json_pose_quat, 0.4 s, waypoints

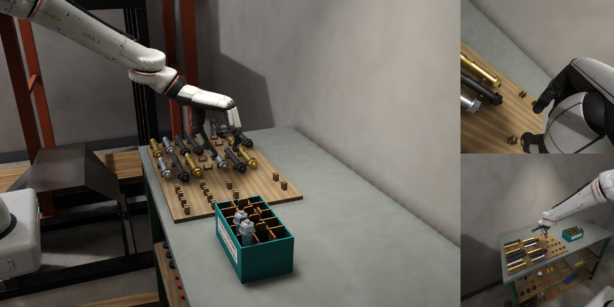R 670 -13 118, 14 -25 -96, 96 -20 19, 22, tips 21 36 176, 21 97 178, 9 62 105, -14 57 94, -30 55 85. Base. Camera 284 -982 553, 35 85 -40, 92 -39 -3
{"arm": {"position": [0.670, -0.013, 0.118], "rotation": [0.140, 0.773, 0.618, -0.024], "gripper": 0.022, "thumb": [0.021, 0.036, 0.176], "index": [0.021, 0.097, 0.178], "middle": [0.009, 0.062, 0.105], "ring": [-0.014, 0.057, 0.094], "little": [-0.030, 0.055, 0.085]}, "base": [0.000, 0.000, 0.000]}

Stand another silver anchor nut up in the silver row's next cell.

{"arm": {"position": [0.694, 0.067, 0.080], "rotation": [0.152, 0.738, 0.658, -0.004], "thumb": [0.021, 0.037, 0.176], "middle": [0.009, 0.062, 0.106], "ring": [-0.014, 0.057, 0.093], "little": [-0.030, 0.056, 0.084]}}
